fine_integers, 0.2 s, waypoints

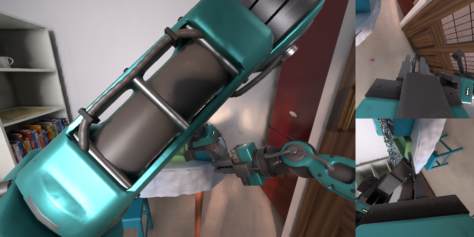R 450 287 127, -8 86 -50, 4 -50 -86, 10. L 487 301 138, 60 -36 -72, 8 -86 50, 23. Camera 101 71 401, 62 72 -29, 76 -65 0
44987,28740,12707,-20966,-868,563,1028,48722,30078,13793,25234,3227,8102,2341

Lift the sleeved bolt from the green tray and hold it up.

44974,28768,12760,-20956,-866,568,715,48683,30108,13768,25256,3245,8039,2420
